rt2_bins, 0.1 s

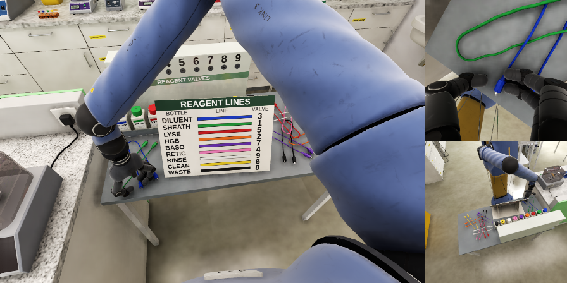R 559 165 804, 0 0 -100, 55 -83 0, 28, tips 0 -27 158, 15 23 159, -15 25 160. Base. Camera 131 -21 1508, 62 -16 -77, -25 -97 0

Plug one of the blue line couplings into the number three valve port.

0 129 127 128 128 128 117 205 128 128 128 128 128 128 128 128 128 128 128 128
